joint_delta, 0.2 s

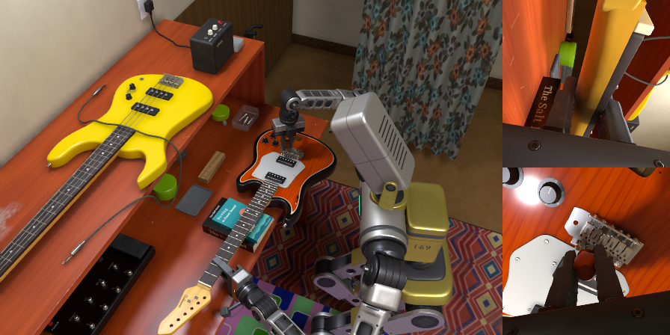R joints 41 79 -25 114 -89 105 -84, 357 -381 97, 2 6 -100, -91 -41 -4, 17. L joints 17 51 -34 114 -136 6 94, 518 145 85, 78 -63 -1, -3 -5 100, 22. Torso joints 221. Base. Camera 263 916 1368, 12 -67 -73, -99 -15 -3

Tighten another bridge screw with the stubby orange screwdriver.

R498503498504498498813492 L499500495496501494500478 B500500500
